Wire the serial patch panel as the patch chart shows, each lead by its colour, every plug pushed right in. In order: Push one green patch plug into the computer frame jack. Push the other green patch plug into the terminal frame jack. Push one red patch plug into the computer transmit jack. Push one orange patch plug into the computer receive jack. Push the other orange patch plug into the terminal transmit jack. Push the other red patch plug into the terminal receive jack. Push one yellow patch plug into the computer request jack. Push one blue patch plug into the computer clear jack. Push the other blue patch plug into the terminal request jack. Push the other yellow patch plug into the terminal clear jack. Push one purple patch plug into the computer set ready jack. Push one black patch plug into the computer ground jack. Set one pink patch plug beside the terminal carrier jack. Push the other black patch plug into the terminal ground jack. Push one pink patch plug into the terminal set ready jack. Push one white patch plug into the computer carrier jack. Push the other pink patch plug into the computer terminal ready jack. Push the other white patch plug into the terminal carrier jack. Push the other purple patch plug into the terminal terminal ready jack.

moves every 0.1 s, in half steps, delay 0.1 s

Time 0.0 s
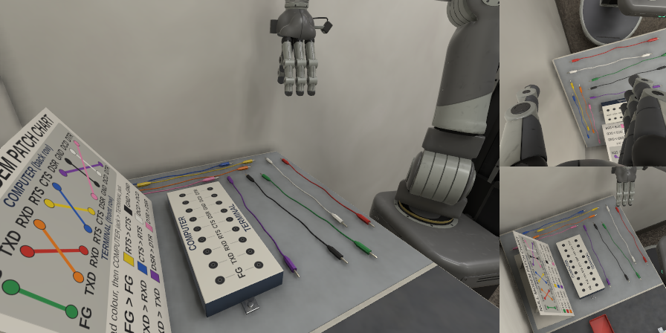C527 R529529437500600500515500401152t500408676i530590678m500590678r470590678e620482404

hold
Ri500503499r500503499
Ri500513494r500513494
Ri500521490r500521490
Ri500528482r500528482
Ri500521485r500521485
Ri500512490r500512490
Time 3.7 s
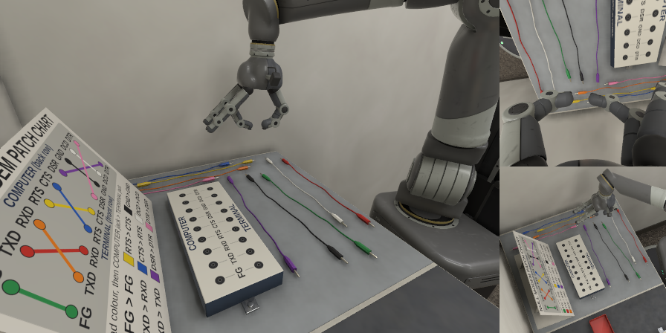C527 R505556411495600498404494473023t500474658i530624657m500520660r470624657e599483374

Rt500501499m500497499 B500500551
Rt500505497i500497502m500490495r500497502 B500500559
R501500498t500501499i500500499m500497499r500500499 B500500566
Rt500506498i500497502m500492496r500497502 B500500570
Rt500500502i500503498m500506503r500503498 B500500573
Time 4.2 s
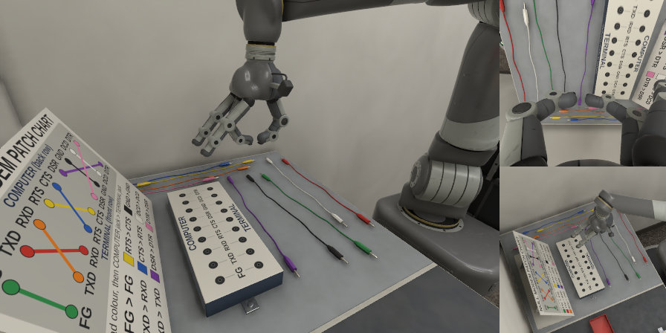C527 R503556381495600497413494452012t500478656i530622659m500514657r470622659e603483367

B500500575
B500500577
B500500575
B500500572
B500500568
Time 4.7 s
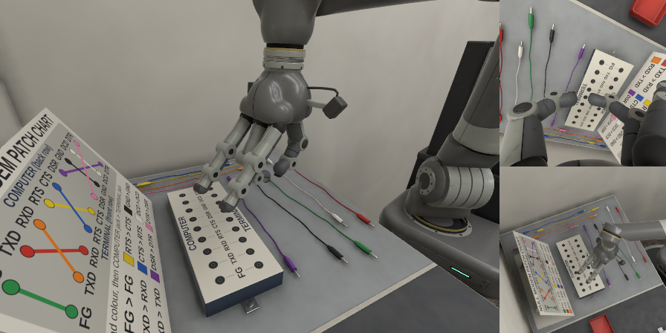C527 R510556347496600496428494431017t500479658i530625657m500519660r470625657e611483359

B500500562
B500500555
B500500547
R499500502 B500500537
B500500527
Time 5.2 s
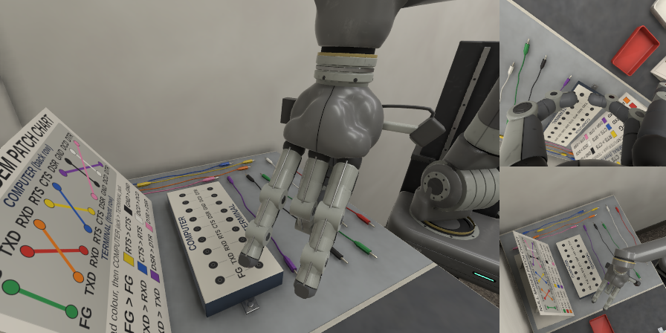C527 R524556318497600495447494415017t500479658i530625657m500519660r470625657e619483355

R497500501 B500500516
R497500503 B499500506
B492500499
B479500494
B466500491
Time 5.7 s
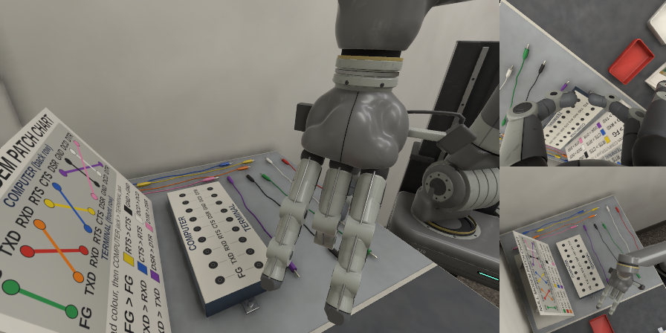C527 R528556316498600495451495413017t500479658i530625657m500519660r470625657e621484355

B455500490
B447501488
B442501486
B441501488
B443501489
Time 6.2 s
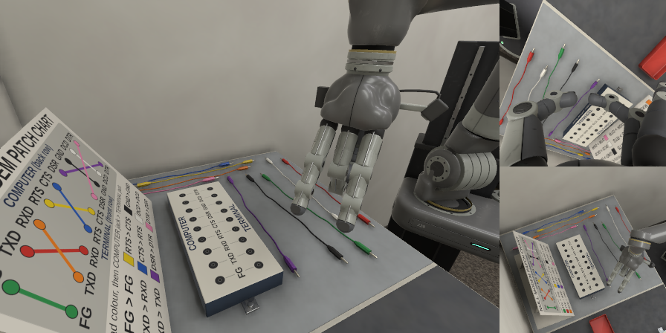C527 R539556341497600495447494415017t500479658i530625657m500519660r470625657e634484376

B449501489
B457500492
B468500494
R501500498 B481500495
B494500496
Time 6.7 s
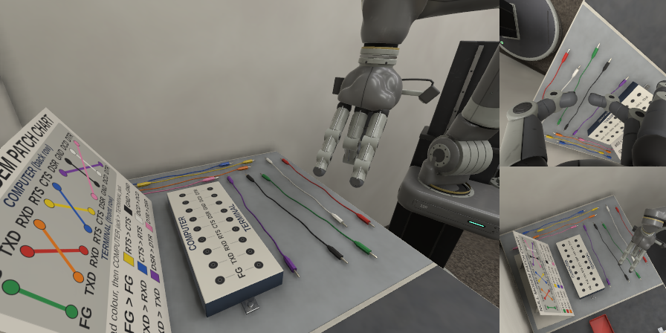C527 R554556367497600495444494417017t500479658i530625657m500519660r470625657e649483398

B502500491
B507500478
B510500465
R497500503500502500500 B512500453
B514499443
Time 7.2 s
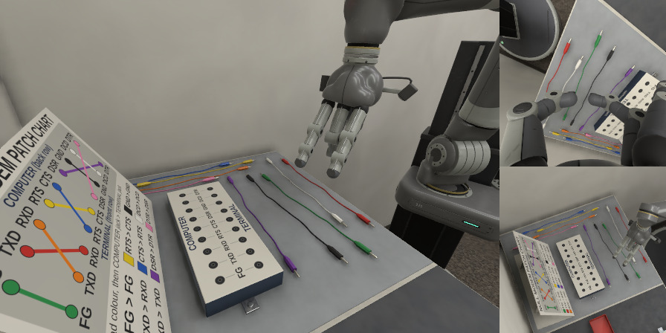C527 R547556374497600495437494422017t500479658i530625657m500519660r470625657e647483398

B517499435
B519499431
R500500500 B519499428
B519499427
B519499430
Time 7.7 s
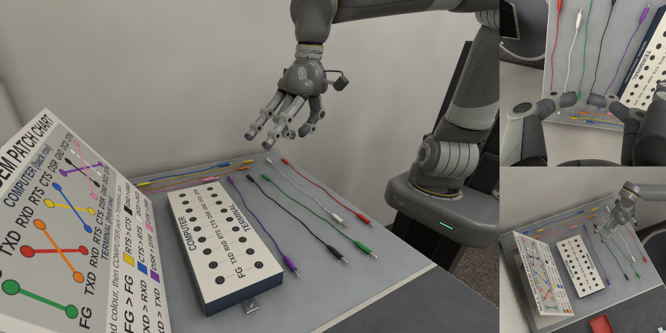C527 R528556401495600497419494442017t500479658i530625657m500519660r470625657e632483398

B518499435
B515499442
B512499452
B510499464
R500500498 B507500477
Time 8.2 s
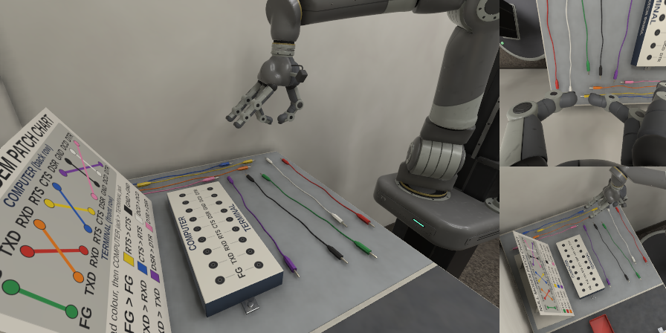C527 R519556425495600497408494460017t500479658i530625657m500519660r470625657e618483401

B503500490
R501500498
hold
hold
hold
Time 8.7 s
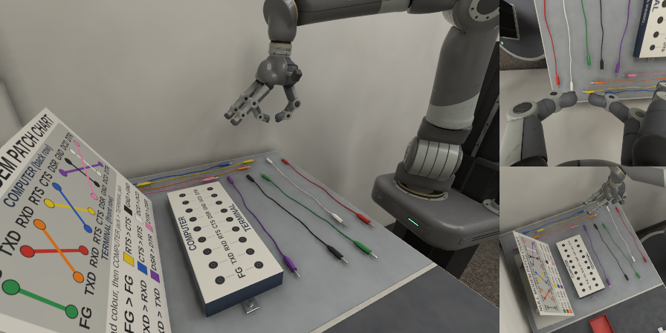C527 R517556430495600498407494464017t500479658i530625657m500519660r470625657e615483402

hold
R500502500
Re500488498
Re497476497
Re497470495
Re496470493
Re496470493
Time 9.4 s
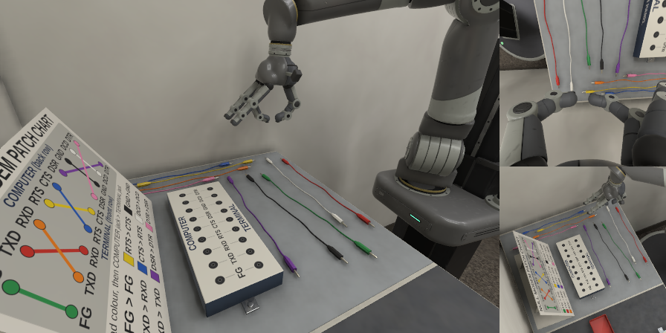C527 R517556430495600498407494464017t500479658i530625657m500519660r470625657e615479401

Re497472495
R500498500e497476497
Re497484497
hold
hold
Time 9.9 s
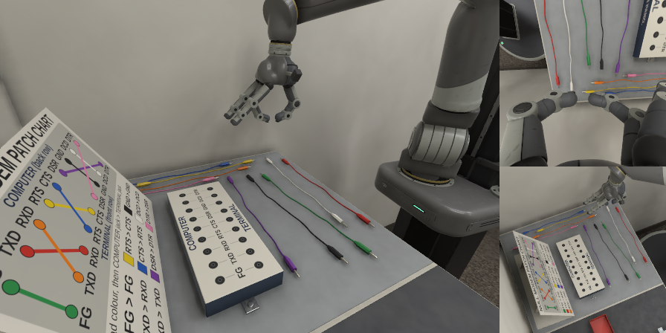C527 R517556430495600498407494464017t500479658i530625657m500519660r470625657e613472399

hold
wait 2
E502500
E518496
E546489
E580482
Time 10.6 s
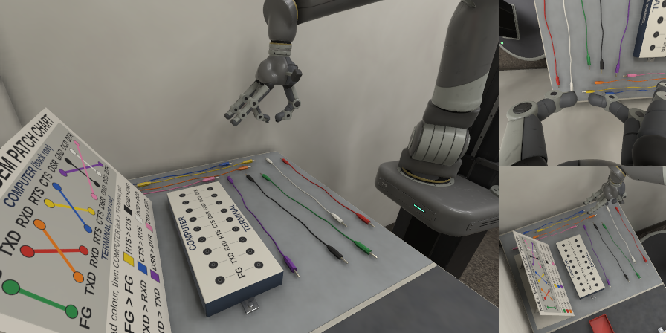C527 R517556430495600498407494464017t500479658i530625657m500519660r470625657e613472399

E609475
E625471
E627471
E612475
E583481
